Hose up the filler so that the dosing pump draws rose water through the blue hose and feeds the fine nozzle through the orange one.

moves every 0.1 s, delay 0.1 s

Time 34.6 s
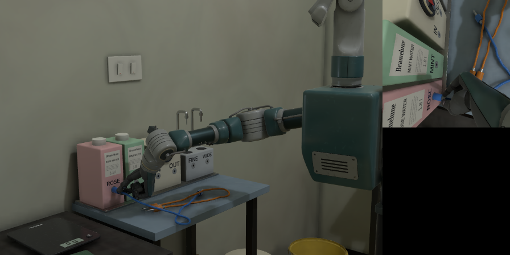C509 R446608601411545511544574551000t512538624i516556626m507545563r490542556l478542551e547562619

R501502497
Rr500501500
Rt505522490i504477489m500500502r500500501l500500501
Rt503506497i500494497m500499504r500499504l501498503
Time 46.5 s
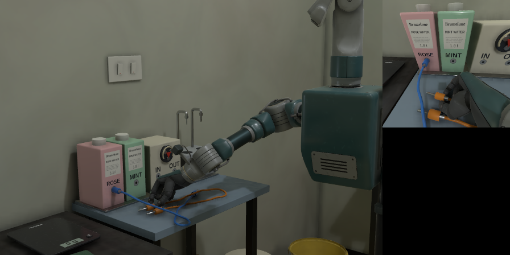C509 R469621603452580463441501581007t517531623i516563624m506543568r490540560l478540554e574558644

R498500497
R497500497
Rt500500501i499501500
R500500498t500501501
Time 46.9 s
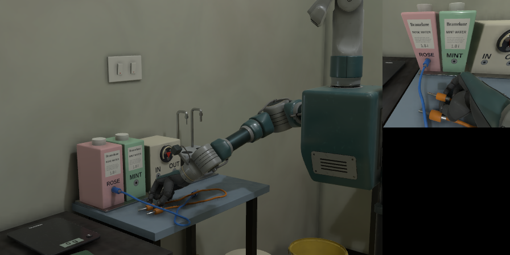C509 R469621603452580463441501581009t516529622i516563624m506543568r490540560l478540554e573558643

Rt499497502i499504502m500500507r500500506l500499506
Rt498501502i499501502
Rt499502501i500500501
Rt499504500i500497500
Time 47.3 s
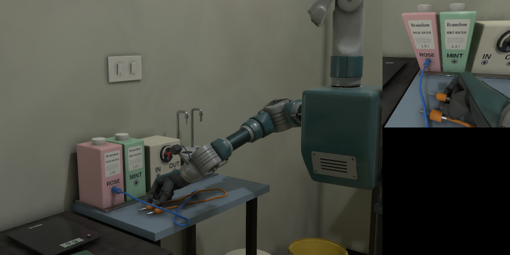C509 R469621602452580463441501581009t516529624i515564625m507543574r490540565l478539559e573558643

Rt499506500i500495500
Ri500496500
Rt499501500i499500500
Rt500512496i502489496m500500498r500500499l501500499
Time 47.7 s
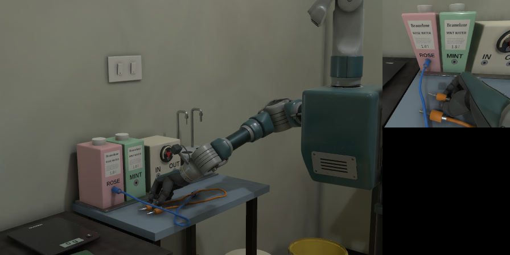C509 R469620602452580463441501581006t516532625i515562626m507543574r490540566l478539560e573558643

Rt501523491i504478491m500500497r500500497l501500497
Rt503532485i506470485
Rt502530486i505471486m500500497r500500497
Rt502530486m500500497r500500497l501501497
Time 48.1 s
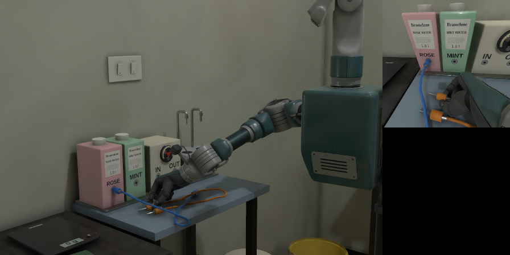C509 R469621602452580463441501580002t517535624i516561625m507543572r490540563l479539557e573558643

Ri505471486m500500497
Ri504470486m500500497r500500497
Rm500500497r500500497l500500498
hold
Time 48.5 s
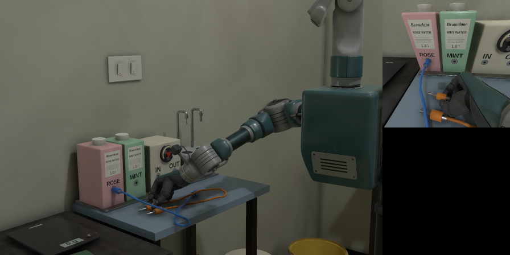C509 R469621602452580463441501581002t517535624i517561625m507544569r490540561l479540555e573558643

Rm500500497r500501497l500500498
R501500499
R504493501500501500500
R508484503500503500500m500501498r499501499l500501499e505489505
R514472507499507500500t502522491i503476490r499501499e509482508
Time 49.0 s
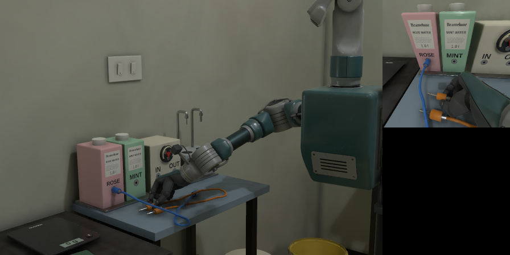C509 R469620602452580463441502581002t516535624i516561625m507544565r491541557l479540552e573557644

R519466510499510499500t502514495i502484494m500501498l500501499
R524466515498513498500r500501499l500501499
R527471519497516498500t507517494i494481492
R527479521497518499500t508521492i500478491r500501499
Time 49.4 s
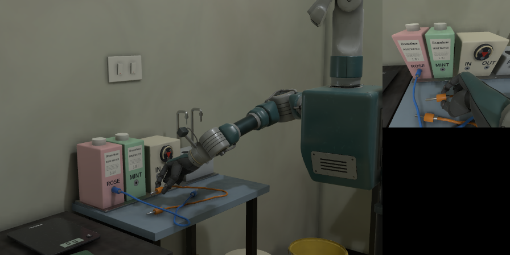C509 R477607608448580469453504588003t513535624i519561625m507545563r490542556l478541551e579549648

R526487522497518499500t507525490i503476490
R525492523497518499500t505528488i504474488
R525495524497519499500t503527489i504476490
R525496523497519500500t503528488i505475489
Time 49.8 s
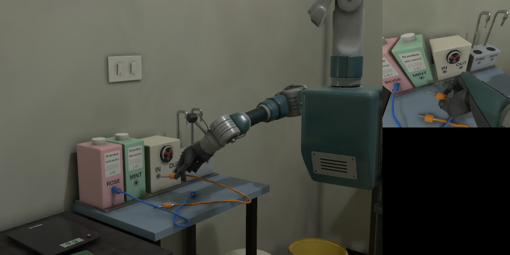C509 R487601617443579478475508596004t518534624i516560625m507545562r490543556l478542551e587547651

R524496522497518500500t503531486i505471486e515496505
R524497523497518500500t503527488i503473487
R524496523497518500500t503529487
R524496523497518500500t502522492i504479492r500501500
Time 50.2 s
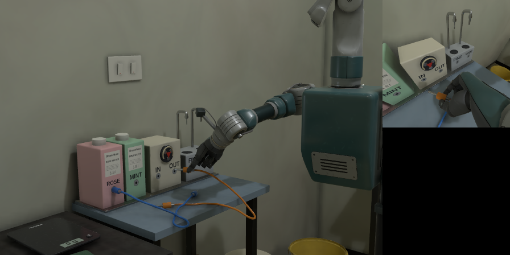C509 R499599629438579493506514599003t518534624i516560625m507545562r490543556l478542551e594546653

R523497523497518500500t501514496i502487496
R522499525497519501500
R519502527497519501500
R515507530497518501500t501514495
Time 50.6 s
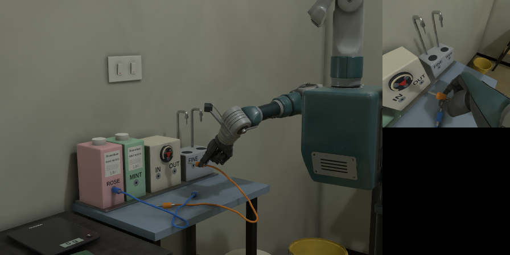C509 R509598641438578506533519593004t518534624i516561625m507545562r490543556l478542551e601546655

R511511533497518502500
R506515533498516501500
R501518531499513501500
R498516524499510501500
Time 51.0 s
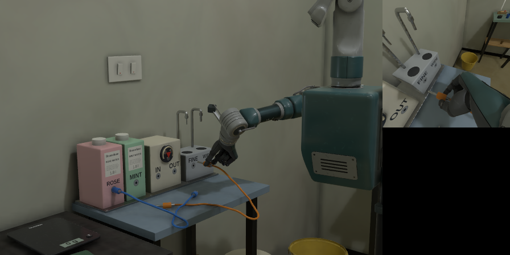C509 R514603656439577519555524580004t518534624i515561625m507545562r490543556l478542551e604549655

R498510516499506501500
R499505507500503500500t500514495i502486495
hold
hold
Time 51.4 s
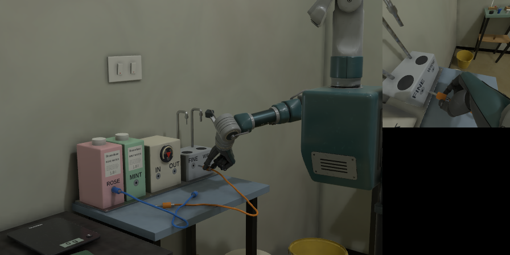C509 R513608664441577524563526573004t518534624i515561625m507545562r490543556l478542551e603551655

hold
R496498502499496499500
R493498506498493498500
R493498506
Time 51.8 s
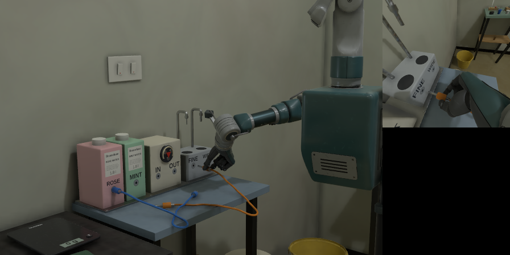C509 R513608664441577523563525574004t518534624i515561625m507545562r490543556l478542551e603551655

R494499504
R494499503500499500500
R495499503
R496499503t499514495
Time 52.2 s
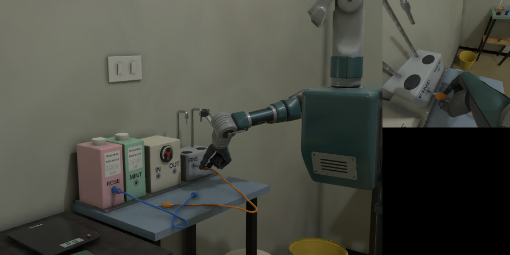C509 R510608667441579519559526577004t518534624i515561625m507545562r490543556l478542551e602551654

R495499503
R495499502502501503500
R496499501504502506500
R497500500504502507500t500515495i503484494
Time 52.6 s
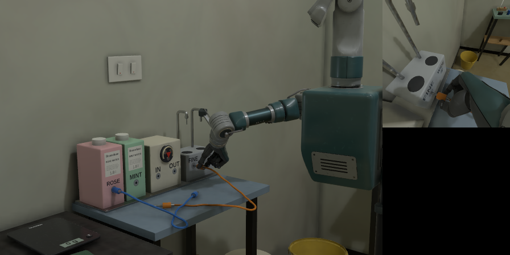C509 R508608669440578520559526577004t517534624i515561625m507545562r490543556l478542551e601551654

R496499501503503508500t501518494i504481493
R495499502502503509500t501521492i504478491e502502500
R494499503501503510500t502524490i504475489e502501500
R494499504499502508500t505527489i504472487
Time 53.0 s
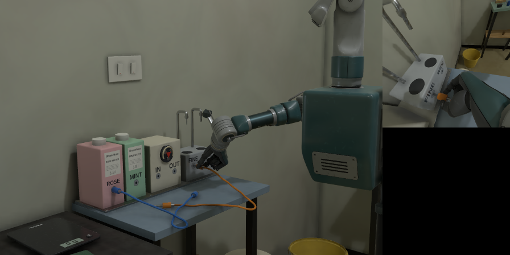C509 R507608670433570525559530575004t514534624i517561625m507545562r490543556l478542551e602553654

R495498503498501505500t506530487i505470485
Ri503469485
R497497501500500501500i505470486
R497498501500500501500
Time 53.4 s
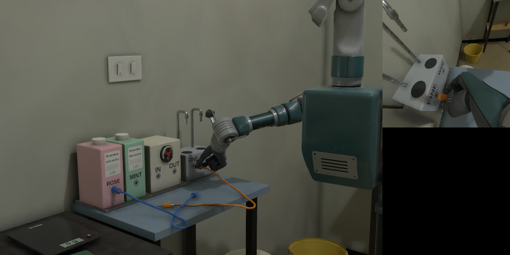C509 R505608671429565526559535573003t513535624i516561625m507545562r490543556l478542551e603553654

hold
hold
Rt508530487
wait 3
Rt509529486
hold
hold
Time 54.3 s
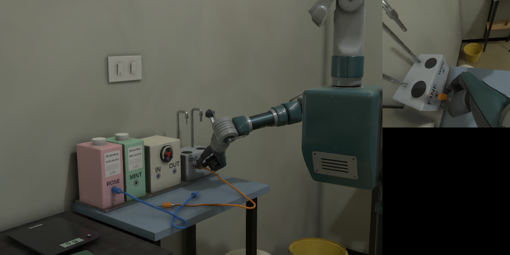C509 R505608671428565525558536573003t513535624i515561625m507545562r490543556l478542551e603553654

hold
hold
hold
hold
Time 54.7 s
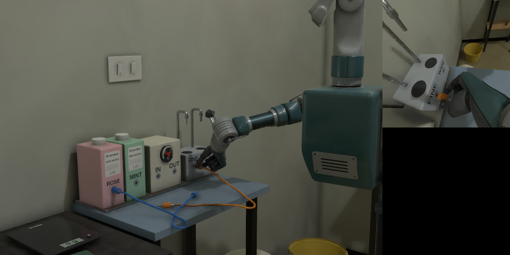C509 R505608671428565525558536573003t514536623i515562625m507545562r490543556l478542551e603553654

Rt508528488i506469485
R498498500t505516494i503482493
R500498499t500502500i500498500
R501498498t500499500i500501500
R501498498t500499500i500501500
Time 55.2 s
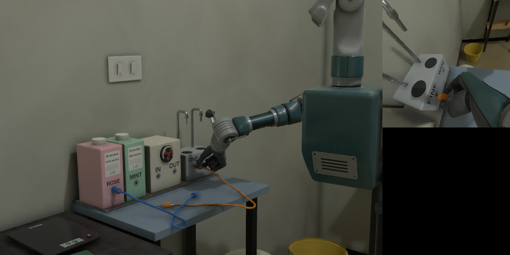C509 R505608671428565525558536573003t514535623i515562625m507545562r490543556l478542551e603553654

R502498498t501498499i500501499
R502499498t501498500i500501500
R504499496t500497500i500503500
R506500494501502501500
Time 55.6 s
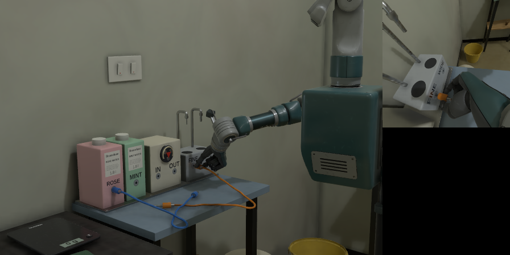C509 R505608671428565526558536573007t515533623i515565625m507545562r490543556l478542551e603553654

R508501493502503502500t500497500i500501500m500499503r500498502l500499502
R509502492502503502500t500497501i500499500m500499506r500499504l500499503
R507501494501503501500m500500507r500498507l501497504
Rt501498501m500500507l501499505
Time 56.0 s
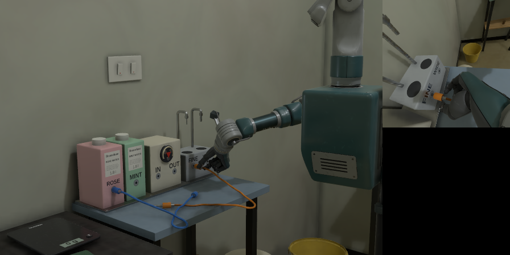C509 R509608668428562529560536572011t514529624i515567626m507544565r490542557l478541552e605554654

R501500498r500500504
Rt501503500i500497500m499500505r500499504l500500504
Rt500506500i500494500
R500499499i500494500
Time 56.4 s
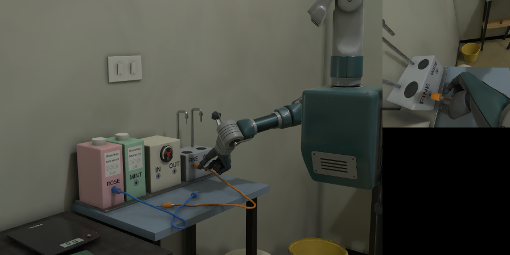C509 R509608668428562531561536571012t515528625i515566626m507544572r490541564l479539557e605554654

Rt500505500i501493500
Rt500505500i501493500
Rt500505500i501494500
R500499499t500505500i501493500
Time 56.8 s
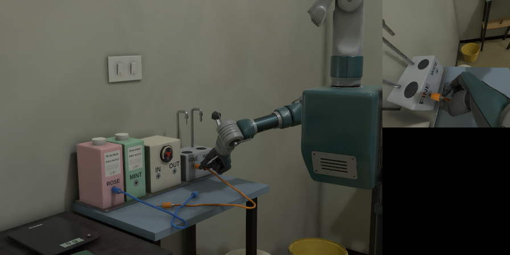C509 R509608668428562531561536571003t515534625i516559626m506544574r490540566l479539559e605554654

Rt500505498i501493498
Rt502519493i503480492m500500497r500501498l500500499
Rt504530487i506469485r500500497l501500497
Rt504534484i507467482m500500497
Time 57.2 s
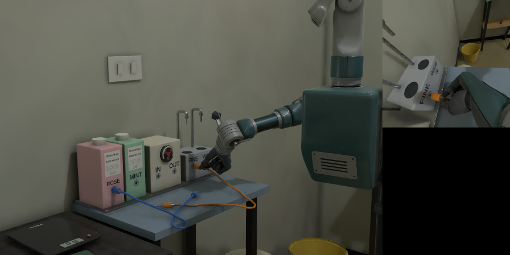C509 R510608668428562531561536571000t515536625i516555626m506544574r490540565l478539559e605554654

Rm500500497r500500497
Rm500500497r500500497l501501498
R499499500m500500497l501501498
Rt504532485m500500497r500500497l500500498
R498499500499500501500m500500497l500500498
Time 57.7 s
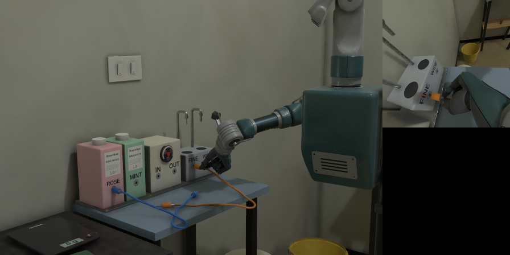C509 R509608668428562531561536571000t515537624i516555626m506544568r491540561l480540555e605554654

R497499501498500503500
R496498503497500504500m501500497r499501498l500501498
R494496506496500504500
R492495508496500504500
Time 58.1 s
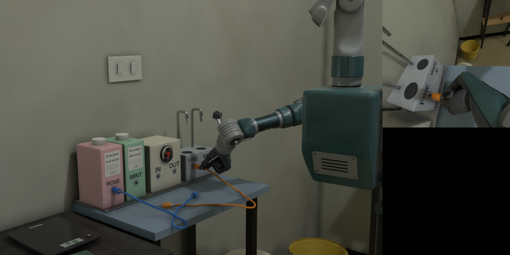C509 R509608668426561528560541569000t514538624i516555626m506544565r490541558l479540553e606554654

R490494509496500505500m500501498r500501498l500501499
R490496508495499506500
R489497508495499507500
R488498509495499507500
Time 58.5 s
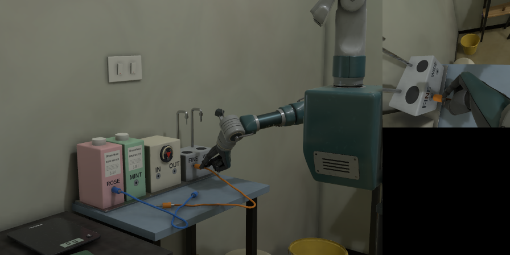C509 R509607670423559523557550565000t509538624i516554626m507545563r490542556l478541551e609554655

R487498509495499507500i507468483r500502499
R486498510495500507500
R489499507494500507500
R492498504
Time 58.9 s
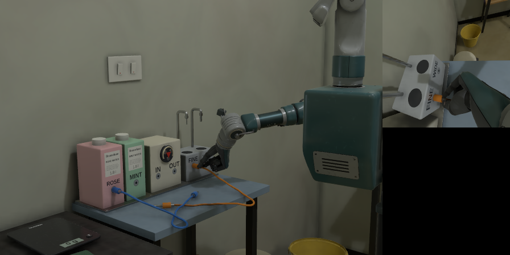C509 R507607671418555519554560560000t508538624i516554626m507545563r490543556l478541551e611555655

R491498504
R491498504501499502500
hold
hold
R494498501
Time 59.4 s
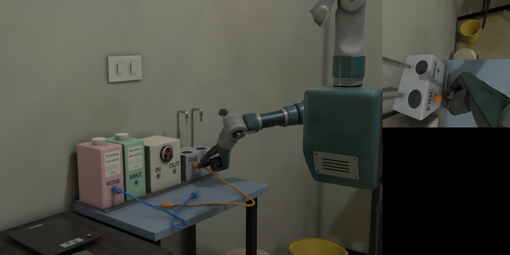C509 R507607672417553517552562558000t508537624i516553626m507545563r490543556l478541551e613555655

R498499499
R500499497
R501499496
hold
